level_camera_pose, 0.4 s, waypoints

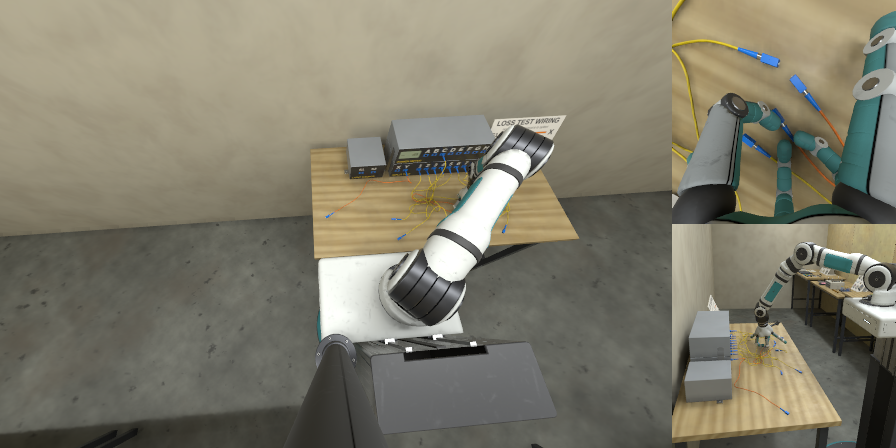R 624 939 508, 27 95 -15, -85 31 43, 24, tips 0 -20 133, 112 -37 129, 12 16 133, -11 16 133, -111 -36 131. Base. Camera 950, 0 91 41, 100 0 0
R656735377527595485415531543024t500500500i500500500m500500500r500500500l500500500 B500500500

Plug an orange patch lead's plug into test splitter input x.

R656736377526595485415530544023m500501500l498499498
